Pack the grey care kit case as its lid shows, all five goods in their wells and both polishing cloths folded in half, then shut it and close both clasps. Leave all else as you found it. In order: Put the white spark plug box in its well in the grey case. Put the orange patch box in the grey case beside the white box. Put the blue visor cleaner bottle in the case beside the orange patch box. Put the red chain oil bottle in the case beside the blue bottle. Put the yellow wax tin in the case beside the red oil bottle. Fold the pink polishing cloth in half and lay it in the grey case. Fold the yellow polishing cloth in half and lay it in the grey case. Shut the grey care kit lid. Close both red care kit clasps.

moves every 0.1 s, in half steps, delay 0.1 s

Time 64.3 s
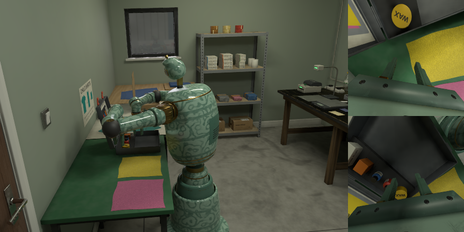C519 R432677675501600501589500455048e462627741 L409677632500600500589500454047e418620560

R500500500
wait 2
B499501502
B496505508
B491510517
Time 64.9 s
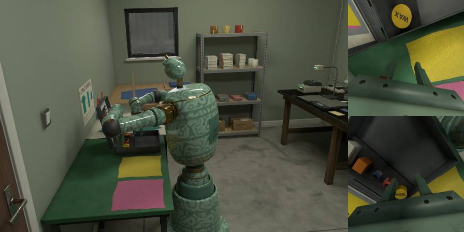C519 R431677675500600501589500455048e462627740 L409677631500600500589499454047e418620560

R502498495500500500500 B485515526
B480520534
B476525542
B472528549
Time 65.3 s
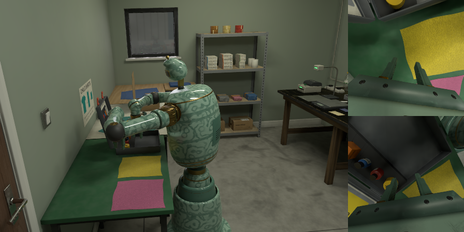C519 R433677660500600500592500461048e458627727 L413677615500600500592499461047e428620544

L501500497 B469530553
B467532556
B466534558
B465535560
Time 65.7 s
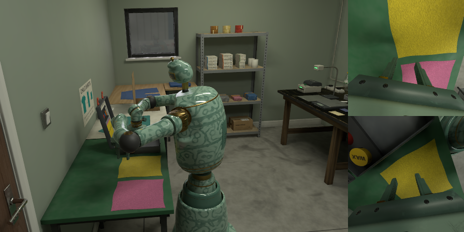C519 R439677628500600500597500476048e454627698 L426677581500600500597500475047e451620513

B466534559
B467532557
B469530553
B472527548
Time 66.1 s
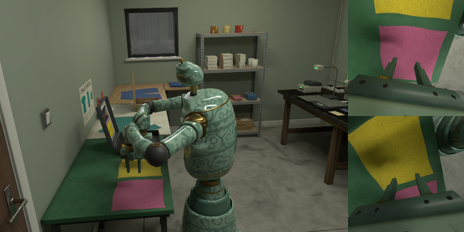C519 R451677593500600501600500493048e454627665 L447677544500600500600500493047e484620482

B476524541
R499500503 B481520534
B486515526
B491510517
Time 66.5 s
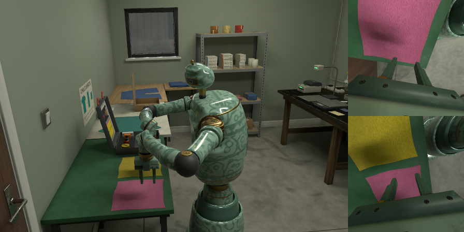C519 R464677570500600501600500506048e457627642 L466677521500600500600500505047e510620464

B496505507
hold
hold
hold
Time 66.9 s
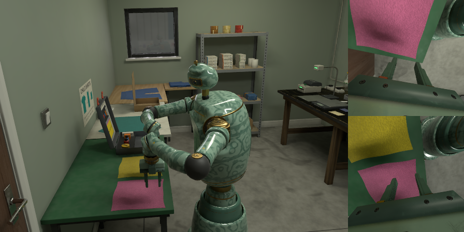C519 R467677565500600501600500509048e459627636 L471677516500600500600500508047e517620460

hold
hold
hold
R487512500 L489512501
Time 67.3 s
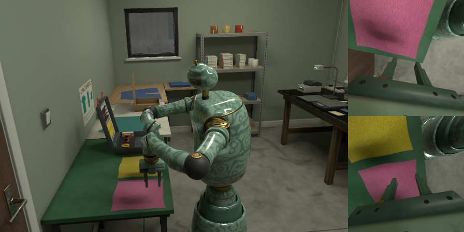C519 R467677565500600501600500509048e459627636 L471677516500600500600500508047e517620460

R472526497 L475528498
R450546497500502500500 L454550497500502500500
R434560495498504501500 L439566497
R429568495498504501500 L437572498501502502500
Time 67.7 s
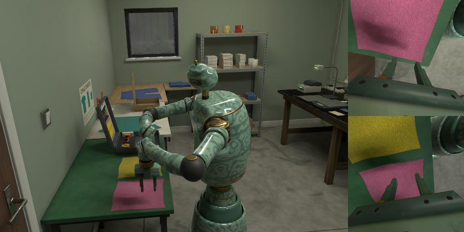C519 R459684565500600501600500508048e459629636 L464685516501600500600499507047e513623462

R437564496 L444568497501502502500
R456554496 L462556498
R477542498 L479544498
R493534499 L493534499
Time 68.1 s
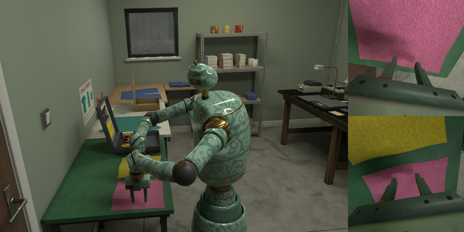C519 R448697564501600501600499506048e461636635 L454698515501600500600499506047e506631467

R497530499 L498530501
R500518500498502501500 L498518501
hold
hold
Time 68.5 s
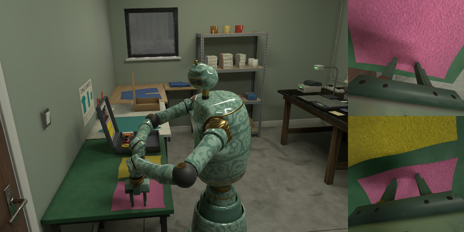C519 R447702564500600500600500506048e462639634 L453703515500600500600500506047e506634468

hold
hold
R500506500500500500492 L500508500500500500493
R500508500500500500490 L500508500500500500490
R500508500500500500492 L500508500500500500490
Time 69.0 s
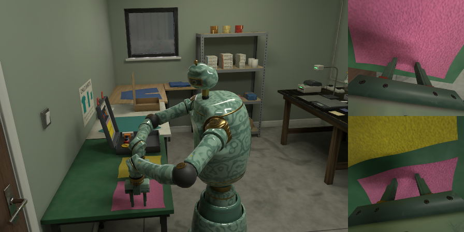C519 R447702564499600500600501506041e462639634 L453703515500600500600500506046e506634468

R498506501500500500490 L500508500502500499490
R498508501500500500490 L500508500502500499490
R498508501500500500490 L500508500500500500490
R498508501500500500492 L500508500500500500490
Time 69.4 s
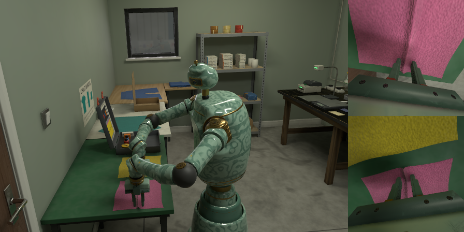C519 R447702564499600500600501506024e462639634 L453703515500600500600500506027e506634468

R498506501500500500490 L502508499502500499491
R498508501
R498508501500500500495 L502508499499500498495
R498508501500500500495 L500508500499500498495
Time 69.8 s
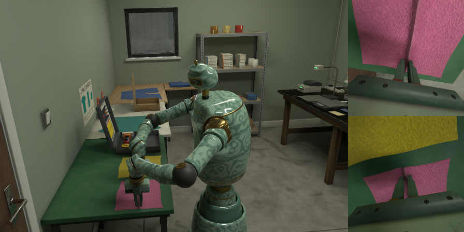C519 R447702564499600499600501506011e462639634 L453703516500600500600500506010e506634468

R498506501
hold
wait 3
R498488501 L502488499
R498466501e495486503 L502468499
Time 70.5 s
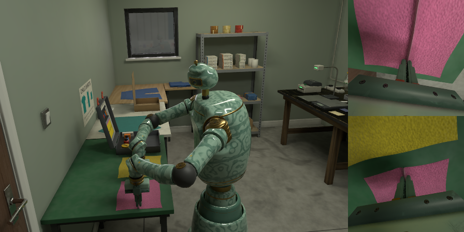C519 R447702564499600500600501506003e462639634 L453703516501600500600499506003e505634468

R500436500e491466504 L500436500
R503412503e488452503 L503410501
R501400502 L502400499
R501402502502500499500 L502400499
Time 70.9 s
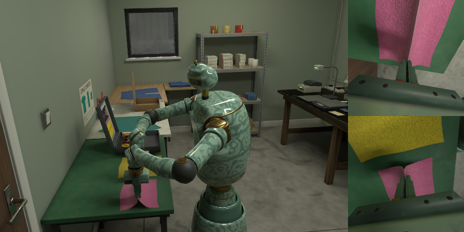C519 R447687564499600499600501506003e460633635 L453688515501600500600499506003e506628467

R501400502 L500398500
R503400505 L502400504
R503406521 L503404521
R502420543 L505416544500500500500
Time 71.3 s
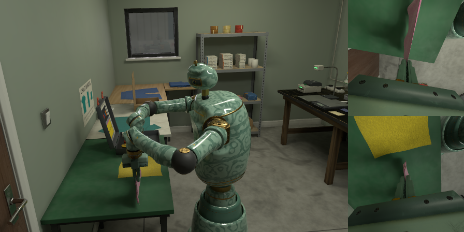C519 R447666565499600500600501506003e458619636 L453667516501600500600499506003e506618466

R503448578e491474570 L507444576
R506474603502498499500e492494596 L509474601
R505492616e497504612 L509490615500498500500
R506500618502498499500 L509496619500496500500
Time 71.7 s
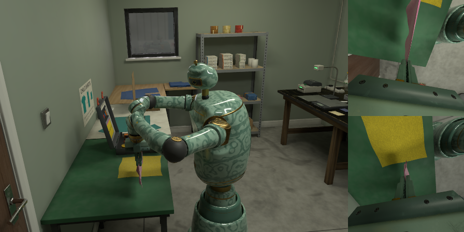C519 R448656582499600500600501507003e457612650 L454657533500600500600500506003e497609473

R509502619 L509500619
R509500619501498497500 L509500619
R509502619501498497500 L512502620500498500500
R508502617502498499500 L511502618
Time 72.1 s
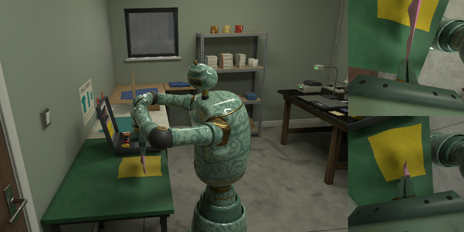C519 R450656607500600499600501508003e460613675 L456657558501600500600499508003e484605489

R506502614502498499500 L509500615501498502500
R507502605 L509500606
R506502579502498499500 L507500581503498501500
R505500553 L506500555
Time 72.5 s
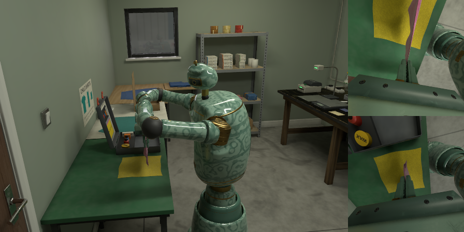C519 R451656630499600499600501509003e470612697 L458657582500600499600500509003e474601509

R503500525 L503500525
hold
hold
L500500500
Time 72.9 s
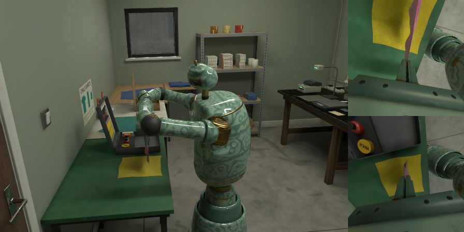C519 R451657635500600500600500510003e474612703 L458657586500600500599500510003e473601516

hold
hold
hold
B499497500
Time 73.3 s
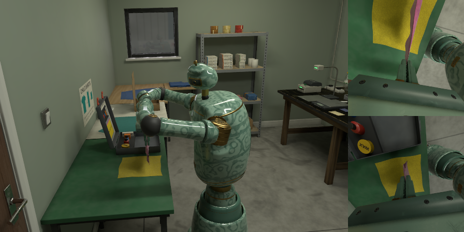C519 R451657635500600500600500510003e474612702 L458657587500600500600500510003e473601516

B498490500
B498482500
B497475500
B496468501
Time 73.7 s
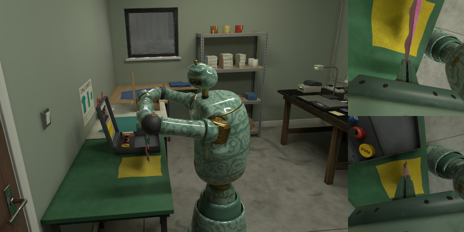C519 R452656640500600500600500510003e474612706 L459657592500600500600500510003e473601519

B495462501
B494456500
B493452500
B493448500
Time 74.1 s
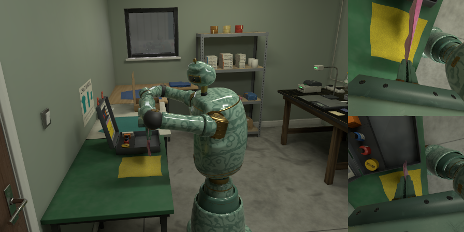C519 R452657657500600500600500510003e475612722 L459657609500600500600500510003e473601535

B493446500
B493446500
B493446500
B493446500
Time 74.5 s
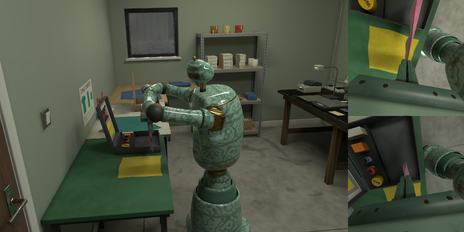C519 R453657680500600500600500510003e475612745 L460657632500600500600500510003e474601558

B493449500
B494453500
B494457500
B495463500
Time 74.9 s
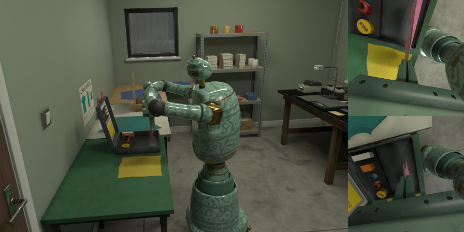C519 R453657702500600500600500510003e476612767 L460657654500600500599500510003e475601580

B496470500
B497477500
B498484500
B499492500
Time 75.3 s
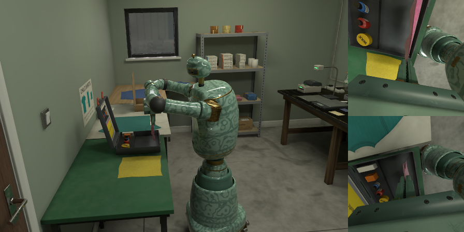C519 R454657714500600500599500510003e476612780 L461657666500600500599500510003e475601594

hold
hold
hold
hold
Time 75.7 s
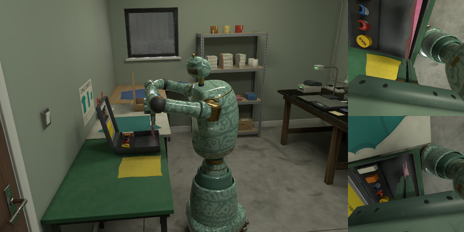C519 R454657715500600500599500510003e477612783 L461657667500600500599500510003e475601596

hold
hold
hold
hold
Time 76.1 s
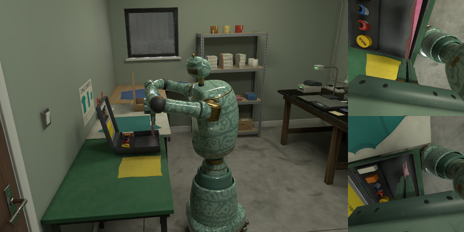C519 R454657715500600500599500510003e476612783 L461657667500600500599500510003e475601596

R504518500 L503518501
R506540499 L506540499
R508560498 L507562497
R508570498500502500500 L505570497
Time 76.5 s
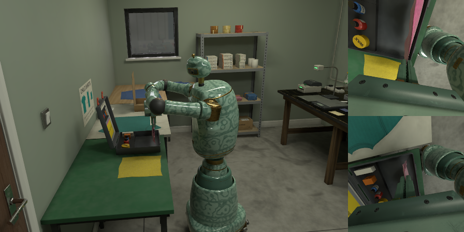C519 R454662715500600500600500510003e477614783 L461663667500600500599500510003e475604596

R504574498 L501576497500502500500
R495570498499500498500 L492572497501502497500
R473562495499500494500 L471564496501500493500
R453552493500500491500 L453552493500500491500
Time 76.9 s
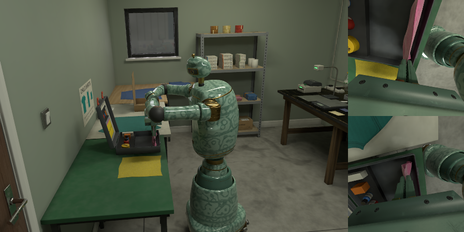C519 R454678714501600500600499509003e477622783 L461679666502600500600498509003e473615595

R442548494501500488500 L442548494502500490500
R442546494501500488500 L442546494502500490500
R446542494500500491500 L447540496500500491500
R452536496499500494500 L454536495501500493500
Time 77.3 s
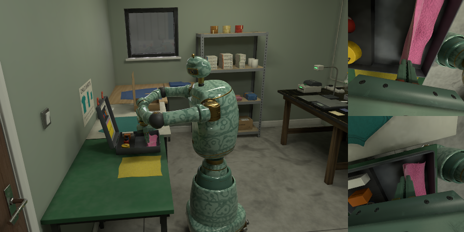C519 R442689713510599501599490509003e472627776 L449690665510599501599490509003e473624598

R456536496499500494500 L456536496502500495500
R458536495502500495500 L456536496502500495500
R461532496502500495500 L461532496500500496500
R468526497500500496500 L468526497500500496500
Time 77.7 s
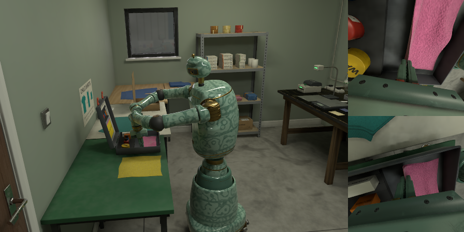C519 R432697712516599502598484509003e468630768 L439698664516599502598484509003e473631604

R483514497 L482514499
R495504498
hold
hold
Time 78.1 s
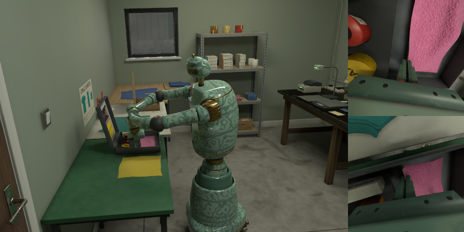C519 R429700712518598502598482509003e466632764 L436700664518598502598482509003e473634609

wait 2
L500498500
R503496501
hold
L501498502
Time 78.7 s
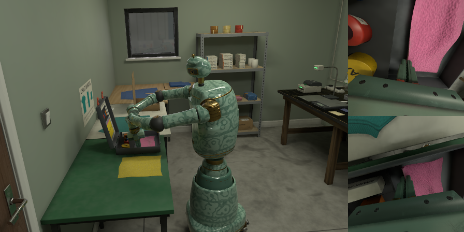C519 R429699712517598502598483509003e466632764 L436700664517598502598483509003e473634609

R500500500
hold
hold
R500496500500500500511 L499498498500500500511
R497492499500500500518 L497492499500500500517
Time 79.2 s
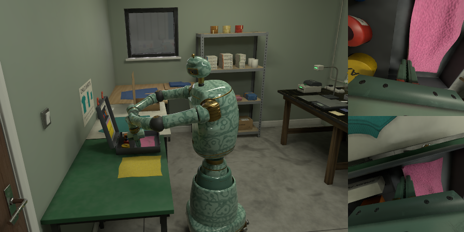C519 R429699712517598502598483509003e466632764 L436700664517598502598483509003e473634609

R493480499 L493478499
R491464500499500503503 L491464500499500503504
R493448499 L493448499
R496436495499500503500 L496436495501500502500
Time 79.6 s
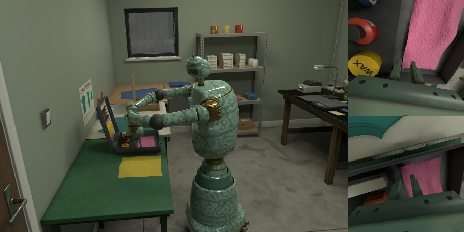C519 R427694712516599501598484509024e466630764 L434695664516599501598484509024e472631609

R502434475501500502500 L501434473501500502500
R509438447502500504507 L508438446500500504507
R517458413501500506500 L513458410498500505500
R523480388499500507504 L518480386498500505504
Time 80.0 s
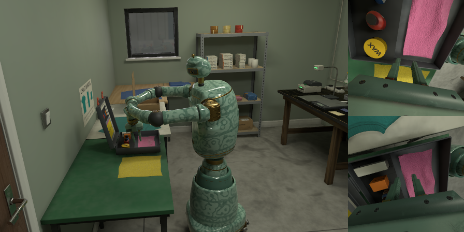C519 R428681704514599501599486509031e464623762 L434682656513599501599487509031e472623601

R525494378499502507500e477512416 L518494377501502506500
R524496376499502507504e481514407 L519494374501502506504
R525496378499500507500e487508405 L519494374498500505500
R523494379499500507504e493502400 L519494374498500505504
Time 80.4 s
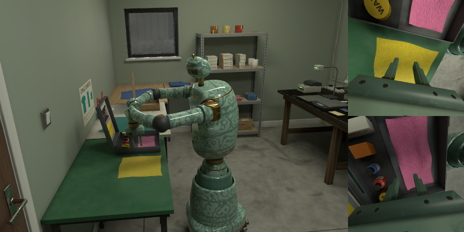C519 R433679678509600501599491508039e460624745 L438680630508600502599492508039e480622577

R523494379499502507500e500502396 L519496374498502505500
R522494377498502510504 L520494376499502507504
R522494382498500510500 L520494381499500507500
R520494391499500507500 L519494390498500505500
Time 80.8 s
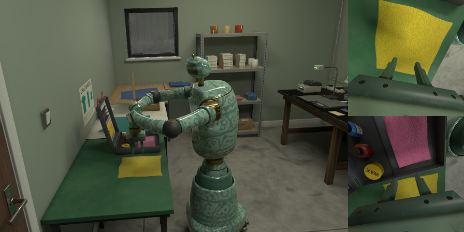C519 R437678652503600501600496507047e460624722 L441679603503600501600497508047e494622558

R516496415498500505500 L513496414
R512498444498500505500 L509498443499500503500
R503498474 L504498471
hold
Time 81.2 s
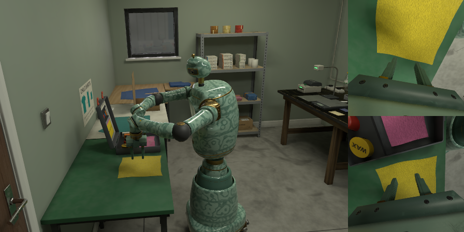C519 R441678636500600501600500507047e464622704 L444678587500600501600500507047e505623549

hold
hold
hold
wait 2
R502520499 L503520501
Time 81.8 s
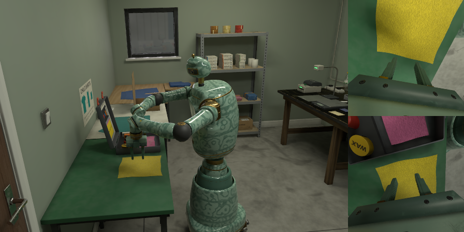C519 R440678635500600500600500507047e465622703 L444678586500600500600500508047e506623548

R502544499 L506544499500502500500
R501570497500502500500 L508572498
R499584498 L511586499500502500500
R500578500 L511580499
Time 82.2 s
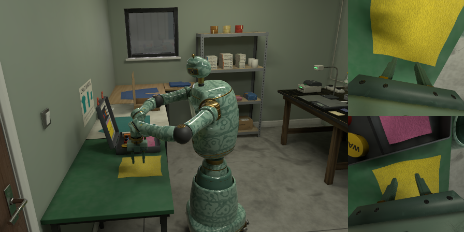C519 R440686635500600500600500507047e465627703 L445687586500600500600500507047e506627548

R500556500e512542497 L506558499
R502542499498500501500 L503542501
R503534501 L503536501
R500520500 L500520500
